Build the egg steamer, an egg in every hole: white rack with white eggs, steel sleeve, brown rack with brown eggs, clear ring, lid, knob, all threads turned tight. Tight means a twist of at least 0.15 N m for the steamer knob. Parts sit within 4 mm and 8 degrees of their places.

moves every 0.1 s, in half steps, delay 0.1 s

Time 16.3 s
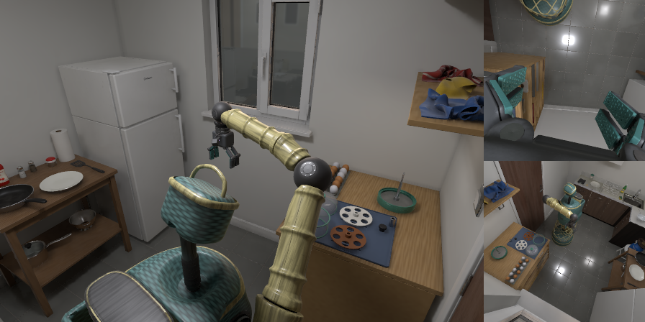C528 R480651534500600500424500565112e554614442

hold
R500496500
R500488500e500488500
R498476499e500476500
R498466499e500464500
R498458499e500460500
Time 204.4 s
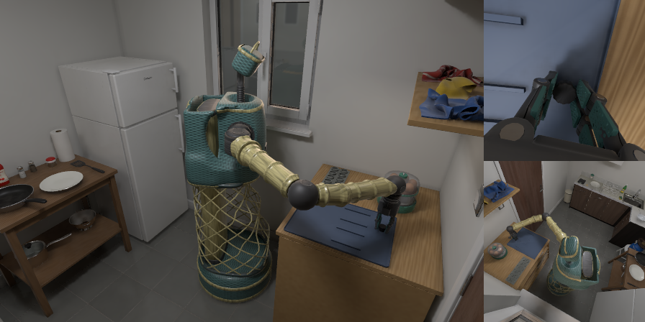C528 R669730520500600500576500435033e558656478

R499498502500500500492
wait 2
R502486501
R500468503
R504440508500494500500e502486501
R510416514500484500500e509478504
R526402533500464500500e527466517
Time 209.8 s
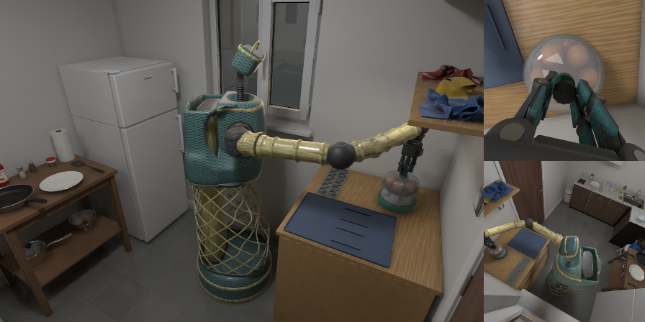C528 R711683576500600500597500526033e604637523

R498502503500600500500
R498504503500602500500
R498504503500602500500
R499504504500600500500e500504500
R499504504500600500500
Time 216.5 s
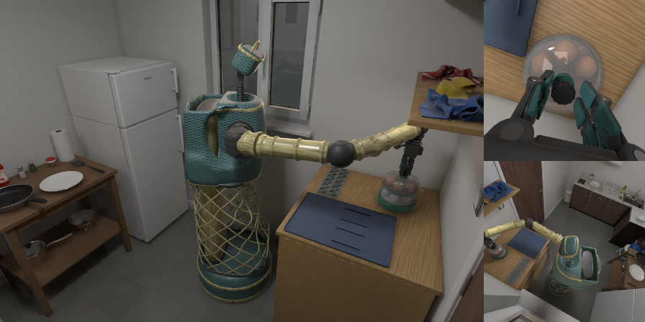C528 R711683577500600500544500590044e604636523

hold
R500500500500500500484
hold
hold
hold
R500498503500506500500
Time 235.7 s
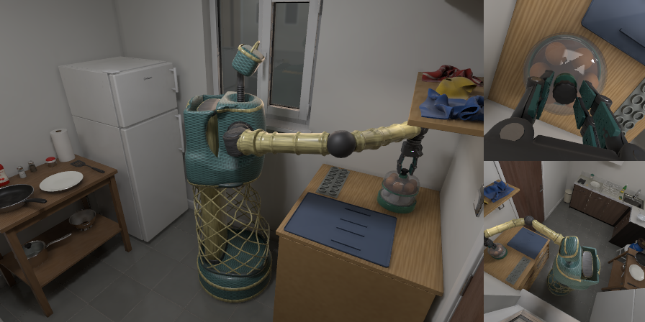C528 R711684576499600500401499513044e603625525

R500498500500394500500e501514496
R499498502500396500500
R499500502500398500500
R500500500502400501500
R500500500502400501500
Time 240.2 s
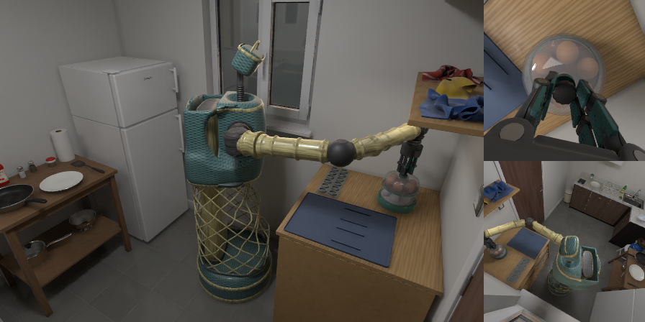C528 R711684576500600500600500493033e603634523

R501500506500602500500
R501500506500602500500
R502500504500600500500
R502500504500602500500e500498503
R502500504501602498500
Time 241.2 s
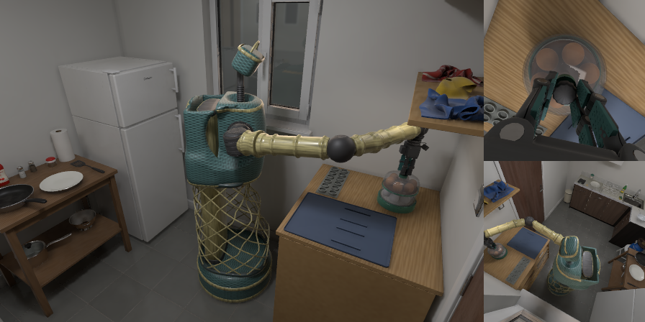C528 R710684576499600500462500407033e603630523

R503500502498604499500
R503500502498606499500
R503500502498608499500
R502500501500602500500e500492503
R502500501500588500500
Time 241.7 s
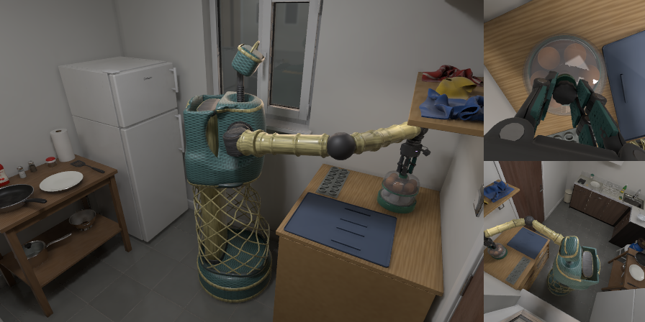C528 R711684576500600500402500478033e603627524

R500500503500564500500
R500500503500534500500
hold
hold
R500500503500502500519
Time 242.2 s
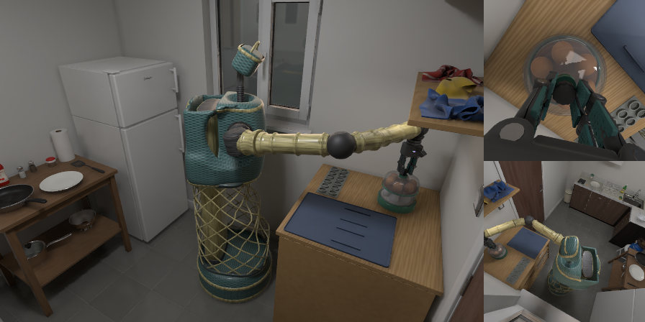C528 R711684576499600500400499506032e603626524

hold
hold
hold
hold
R500490500
R502476501
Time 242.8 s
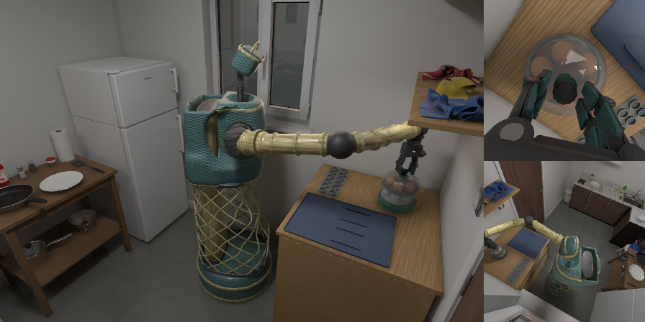C528 R711684576499600500400499507052e603626524

R500452503
R499432502
R499422502e497474508
R499424502e498472510
R500444500e499478509
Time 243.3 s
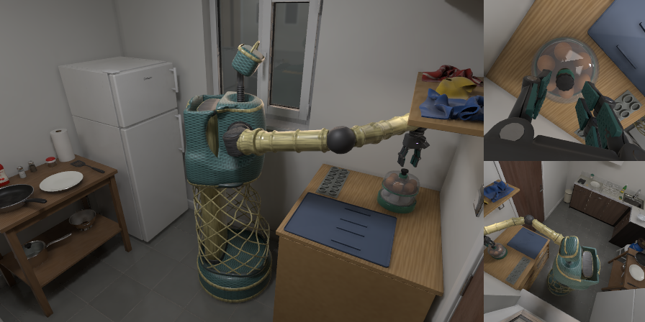C528 R711668577500600500400500507052e602619527

R500464500e500484507
R502482501
hold
hold
hold
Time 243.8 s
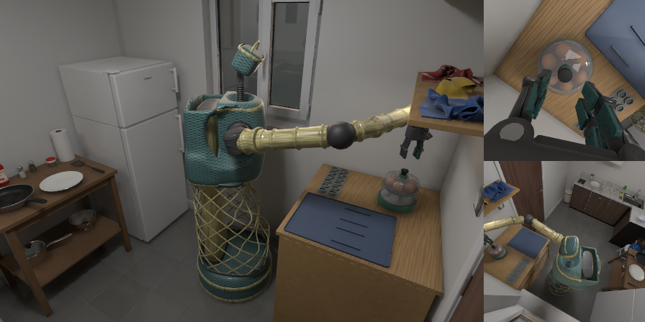C528 R711662577499600500400499507052e602616528

hold
hold
hold
hold
hold
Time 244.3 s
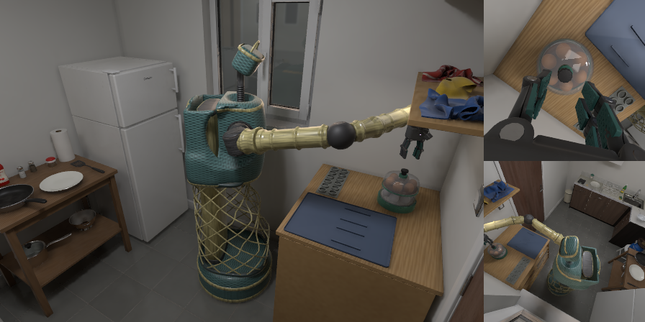C528 R711662577499600500400499507052e602617528

hold
hold
hold
hold
hold
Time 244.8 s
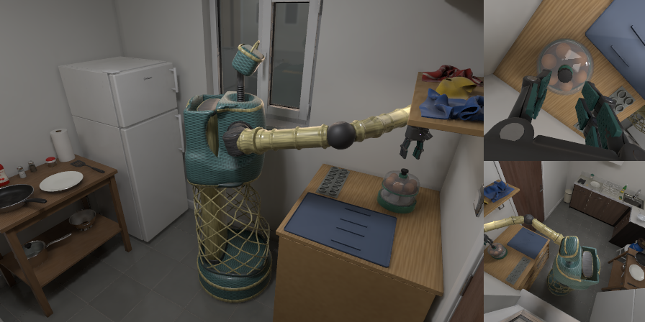C528 R711662577499600500400499507052e602617528

done
